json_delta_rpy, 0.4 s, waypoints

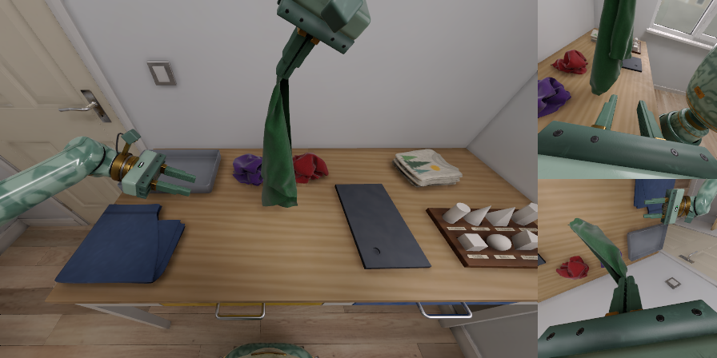R 504 -28 502, 38 44 -82, -16 90 41, 2. L 464 205 250, -1 -91 -42, -100 1 1, 35. Base. Head 0 46. Camera 146 0 598, 70 0 -72, 0 -100 0

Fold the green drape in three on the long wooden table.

{"right": {"position": {"x": -4.0, "y": 0.9, "z": -2.0}, "rotation": {"roll": -2.8, "pitch": 2.2, "yaw": 8.6}, "grip": 0.00}, "left": {"position": {"x": 0.1, "y": -0.1, "z": -0.1}}, "base": {"forward": 0.0, "left": -0.1, "turn_left": 0.0}}
